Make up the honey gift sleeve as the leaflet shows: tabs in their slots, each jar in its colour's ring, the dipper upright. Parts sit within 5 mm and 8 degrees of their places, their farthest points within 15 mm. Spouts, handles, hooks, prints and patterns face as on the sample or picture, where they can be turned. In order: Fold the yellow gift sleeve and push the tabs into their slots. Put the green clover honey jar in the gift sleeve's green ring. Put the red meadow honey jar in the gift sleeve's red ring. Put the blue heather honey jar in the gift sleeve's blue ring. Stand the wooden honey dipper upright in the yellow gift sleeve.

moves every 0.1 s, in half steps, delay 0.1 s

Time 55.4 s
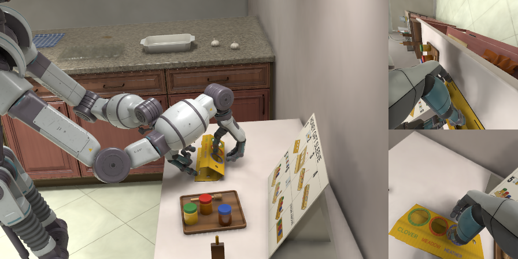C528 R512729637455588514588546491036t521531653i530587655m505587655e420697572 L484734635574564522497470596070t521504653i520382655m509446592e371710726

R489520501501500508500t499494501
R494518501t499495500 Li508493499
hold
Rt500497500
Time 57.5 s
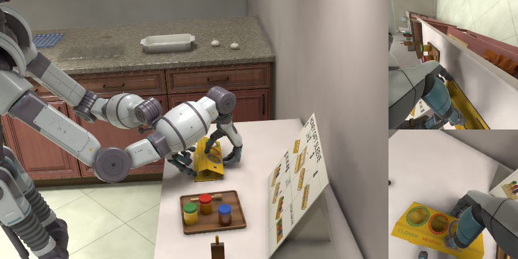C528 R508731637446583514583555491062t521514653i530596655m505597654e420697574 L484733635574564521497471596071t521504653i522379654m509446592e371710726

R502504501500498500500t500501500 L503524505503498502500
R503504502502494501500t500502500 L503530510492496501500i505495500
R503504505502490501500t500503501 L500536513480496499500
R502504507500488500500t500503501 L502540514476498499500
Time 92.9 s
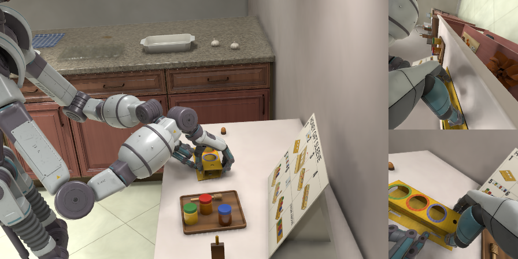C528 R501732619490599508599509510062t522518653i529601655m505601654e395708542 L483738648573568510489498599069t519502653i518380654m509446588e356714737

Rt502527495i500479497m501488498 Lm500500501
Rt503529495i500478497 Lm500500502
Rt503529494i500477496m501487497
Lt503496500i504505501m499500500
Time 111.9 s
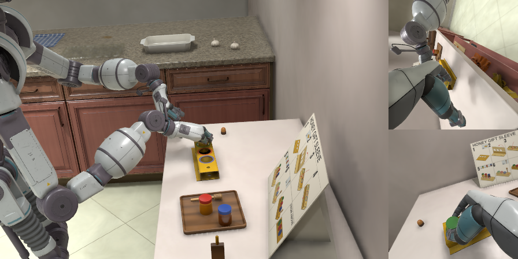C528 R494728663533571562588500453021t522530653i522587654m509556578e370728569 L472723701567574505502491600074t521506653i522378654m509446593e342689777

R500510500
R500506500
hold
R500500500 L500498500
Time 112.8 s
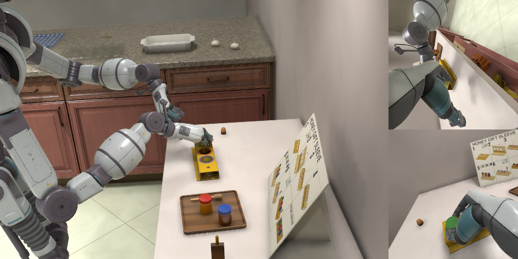C528 R494728663534571562588499453022t523529653i522587655m509556578e370728569 L472722701567574505502491600074t521506653i522378654m509446593e342689777

Rt501516497i502484497
Rt500505499i500495499
Rt500499500i500501500
hold
Rt500499500i500501500
hold
Rt500497500i499503500
Rt499492500i499507500m500499505
Rt499491500i499508500m500498509
Rt499494500i500504500m500498509
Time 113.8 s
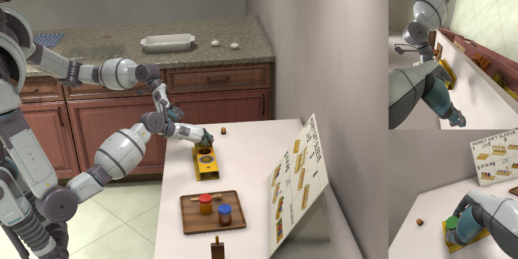C528 R494728663533571562588500453031t522523653i521594655m509555581e370728569 L472722701567574505502491600074t521506653i522378654m509446593e342689777

Rt499498500i500501500m500500508
Rm500501506
hold
hold
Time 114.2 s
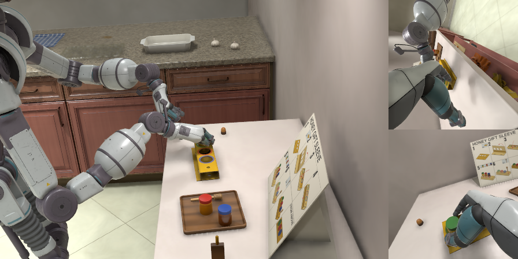C528 R494728663533571562588500453036t521519653i521596655m509554591e370728569 L472722701567574505502491600074t521506653i522378654m509446593e342689777

hold
hold
R500494497
R495468491
R492446478500502500500t500498500i500502500
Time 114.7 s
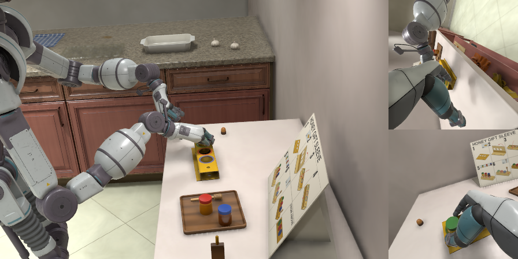C528 R494726662533571562588500453036t521519653i521596655m509555592e371728568 L472722701567574505502491600074t521506653i522378654m509446593e342689777

R489444456500508500500t500497500i500503500
R491462431499516502500e485500478
R491480406499526502500e470504474
R492488391500532500500e459508475
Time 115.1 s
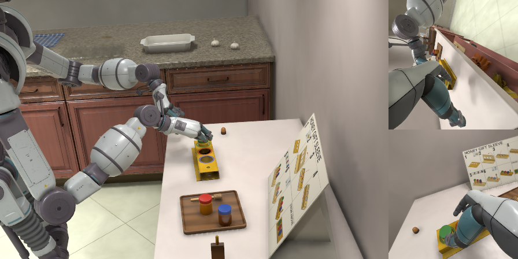C528 R492717650539571559583500444040t521517653i521599655m509555592e368728565 L472722701567574505502491600074t521506653i522378654m509446593e342688777

R491498383500536500500e452510477
R492498381500536500500e454508481
R494496383500536500500e460506483
R494500383499536502500e461506485
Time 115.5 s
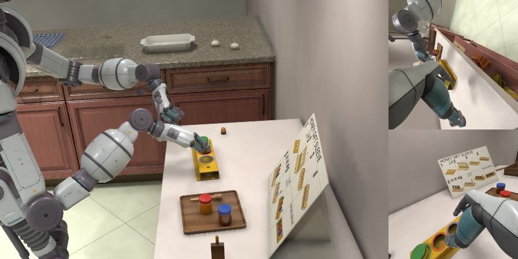C528 R491716626552570548568500426040t521517653i521599655m509555592e359729560 L472722701567574505502491600074t521506653i522378654m509446593e342688777

R494500383499536502500e464504487
R494496383498536499500e469502491
R494498383498536499500e471504492
R494500383499536502500e477504494
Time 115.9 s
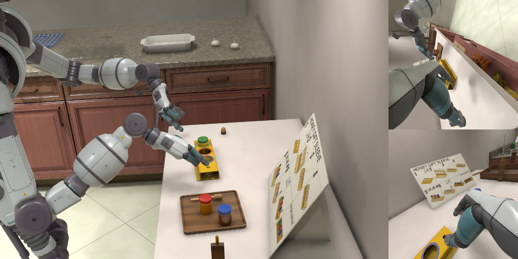C528 R489716602562570534548500412040t521517653i521599655m509555592e352730557 L472723701567574505502491600074t521506653i522378654m509446593e342688777

R495498381499536502500e484502495
R495498384500536500500e487500494
R494504388500534500500e488500493
R495506394497530500500e491500493
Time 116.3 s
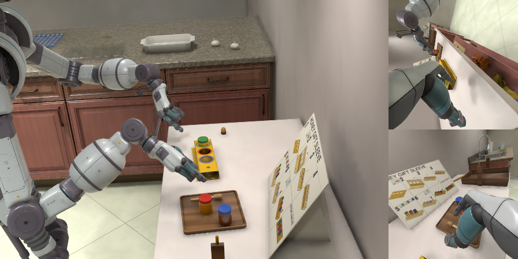C528 R488716578568570520527501404040t521517653i521599655m509555592e349730556 L472723701567574505502491600074t521506653i522378654m509446593e342689777

R497510398497528500500e490498490
R497514411499524502500e492498488
R499506446500514500500
hold
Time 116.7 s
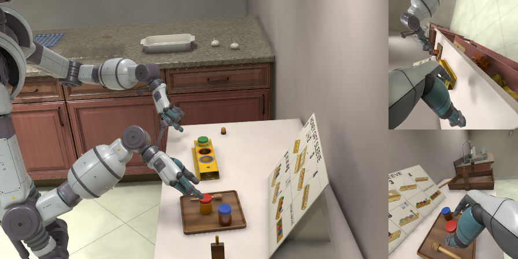C528 R487717561570571509512501401040t521517653i521599655m509555592e347730553 L472722701567574505502491600074t521506653i522378654m509446593e342688777

hold
hold
R503504500t500501500
R512516497i500499500
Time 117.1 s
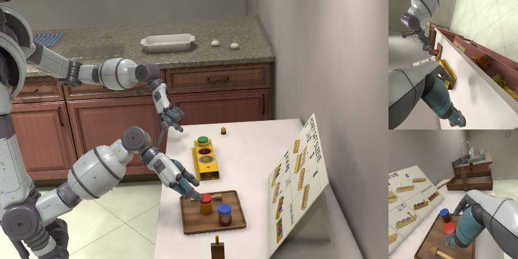C528 R487717561570571508512500401040t521517653i521599655m509555592e347730553 L472722701567574505502491600074t521506653i522378654m509446593e342688777

R522530497t500503500i500498500
R524536499t500505500i500495500
R521534499t501506500i501494500
R513528500t501500500i500499500
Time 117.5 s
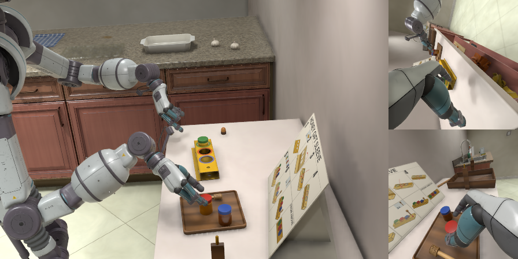C528 R492724560570571508512500401033t521521653i522595655m509555592e348730555 L472722701567574505502491600074t521506653i522378654m509446593e342689777

R507524501t500502500i500498500e498500499
R503514500t499503500i500495500
Ri500495500
Rt500504500i501495500
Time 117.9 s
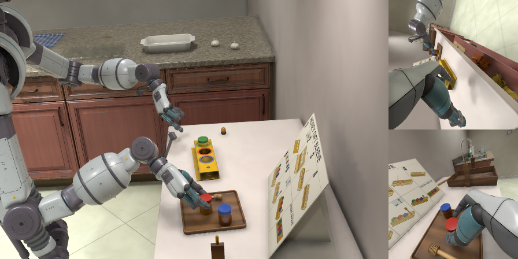C528 R493727560570571508512500401029t521524653i522590655m509555592e348730555 L472722701567574505502491600074t521506653i522378654m509446593e342689777

Rt500504500i500495500
Rt500504500i500495500
Rt500504500i500495500
Rt501505499i501495499
Rt501513497i502487497m500500497
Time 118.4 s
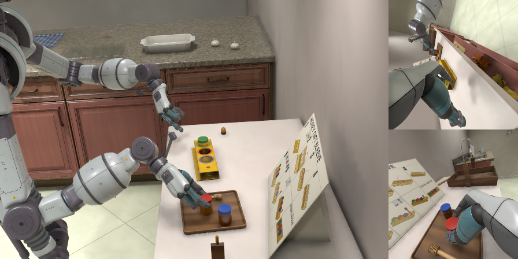C528 R493727560570571508512500401024t521526653i522586655m509555592e348730555 L472722701567574505502491600074t521506653i522378654m509446593e342689777

Rt502522495i503479494m500499496
Rt502523495i503478494
Rt502524495i503477494m500500496
R500476500m500500496
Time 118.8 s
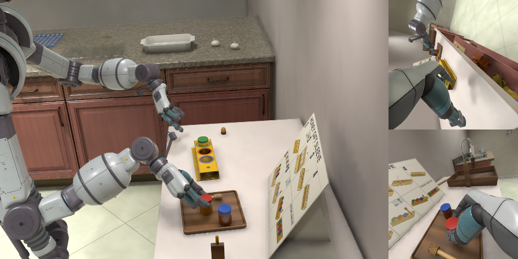C528 R493727560570571508512500401021t521528653i523585654m509554589e348730555 L472722701567574505502491600074t521506653i522378654m509446593e342689777

R502434501t502523494m500500496e528496500
R501404508m500500496e544492499
R501402518500496500500e547490499
R500430541500488500500m500500496e536494500
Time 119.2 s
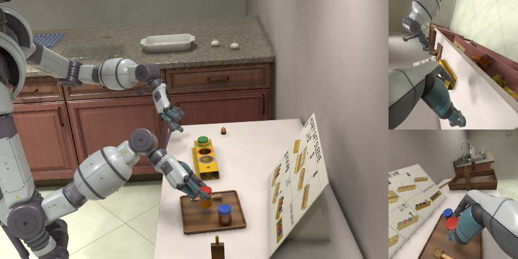C528 R493714561570571509512500401021t521529653i522585655m509554583e355729555 L472722701567574506502491600074t521506653i522378654m509446593e342688777

R502462571500474500500e518496496
R504490595499466502500e505498494
R504496608498462499500i504476493m500501498e502498494
R504502611500460500500e504498495
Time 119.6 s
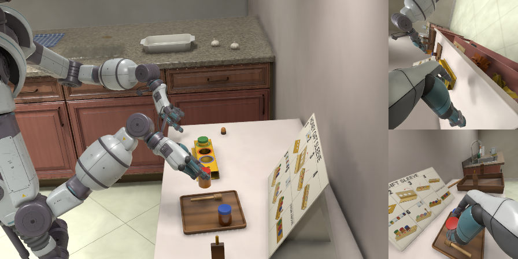C528 R494707576567571520529500404021t521529653i522585655m509554580e358728554 L472722701567574506502491600074t521506653i522378654m509446593e342688777

R503508612500460500500e505500497
R506502612501460498500e512496497
R505504613501460498500e517496498
R506502612503460500500e524494499
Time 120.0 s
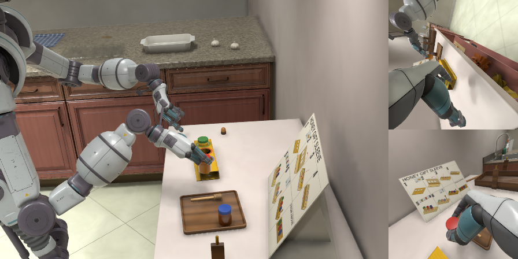C528 R494708599560571537553499415021t521529653i523585655m509555579e360728554 L472722701567574506502491600074t521506653i522378654m509446593e342688777

R506506612502460501500e528494500
R506504612503458500500e533490500
R506504612501458498500e534490502
R505512606501464498500e533492506
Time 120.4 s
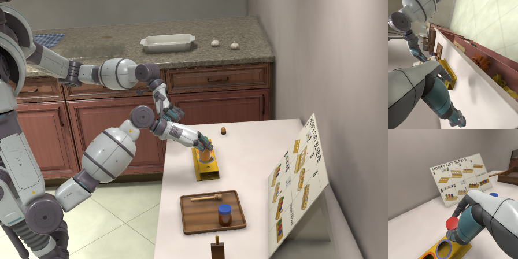C528 R495709622547571552574500433021t521529653i523585655m509555579e367726555 L472722701567574506502491600074t521506653i522378654m509446593e342688777

R506522599500470500500
R505536591502476501500
R504542585503480500500t504523494m500501500
R502538565503486500500
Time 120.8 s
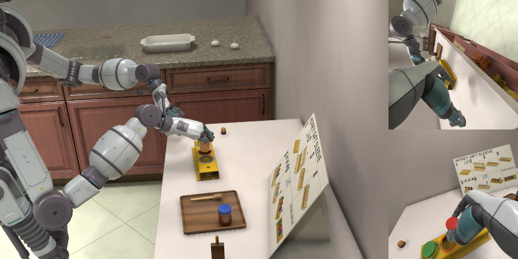C528 R496714642536571560586500448021t521529653i523585655m509555579e371726559 L472722701567574506502491600074t521506653i522378654m509446593e342689777

R501520534
hold
R501500498500498500500
hold
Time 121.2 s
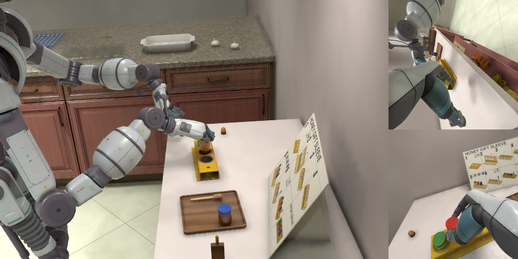C528 R496717648534571562588500452022t522529653i523585655m509556579e372726561 L472722701567574505502491600074t521506653i522378654m509446593e342689777

R500500500
hold
L500500500
hold
R498500499
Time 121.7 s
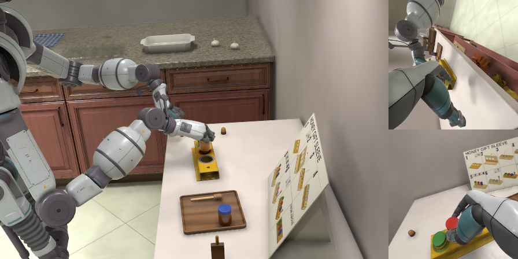C528 R496718648533571562588500453022t522529653i523585655m509556579e372726561 L472722701567574505502491600074t521506653i522378654m509446593e343689777

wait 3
R498500499
R498502493
R496504492
R498506493e496498489
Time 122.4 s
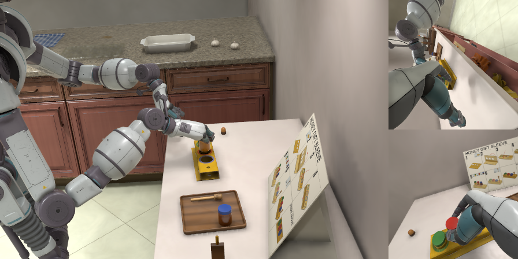C528 R495718648533571562588500453022t522529653i523585655m509556579e371726560 L472722701567574505502491600074t521506653i522378654m509446593e343689777

R498510499e498498493
R500512500
R500514500
R500510500
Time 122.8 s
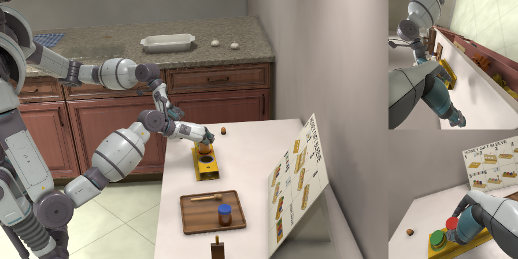C528 R495720647533571562588500453022t522529653i523585655m509556579e370726559 L472722701567574505502491600074t521506653i522378654m509446593e342689777

R500510500
R500512500
R500512500
R500512500
